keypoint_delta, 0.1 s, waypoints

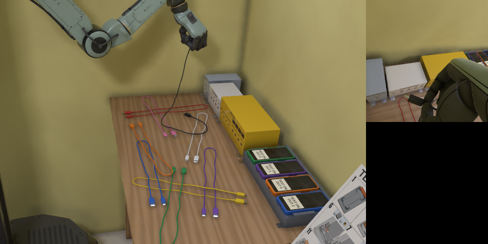R 61 560 1589, -10 95 30, 84 24 -49, 0, tips 22 46 129, 25 64 131, 8 52 86, -13 48 76. Base. Camera 830, 2 49 87, 100 -5 0

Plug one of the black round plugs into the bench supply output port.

R500500500500499500500499500t501503498i501496498m500500501r500500500
